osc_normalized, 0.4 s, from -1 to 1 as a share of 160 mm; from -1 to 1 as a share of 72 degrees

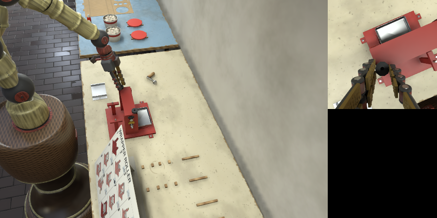R 466 97 206, 23 -10 -97, -37 -93 1, 27. Base. Camera 383 -959 1176, 20 64 -74, 97 -26 4

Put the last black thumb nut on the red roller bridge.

[0.012, 0.011, 0.001, 0.002, 0.005, -0.470, 0.74, 0.000, 0.000, 0.000]
